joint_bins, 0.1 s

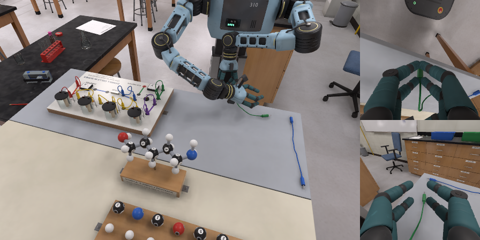R joints 62 31 -86 85 142 -49 -1, 419 76 968, -28 90 -32, 96 29 0, 24, tips 19 -20 131, 19 20 131, -19 20 131, -19 -20 131. L joints 88 2 -108 120 -114 87 -136, 282 -38 921, 27 5 -96, -20 98 0, 0, tips 19 5 130, 19 -6 131, -19 -8 131, -19 9 131. Torso joints 748. Base. Camera 1220 -195 1585, -71 -6 -70, -10 100 2

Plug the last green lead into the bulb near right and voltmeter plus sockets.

124 118 129 114 127 124 122 55 128 128 128 128 128 128 128 128 128 128 128 128 128 128 128 128 128 128 128 0 128 128 128 128 128 128 128 128 128 128 128 128 128 128 128 128
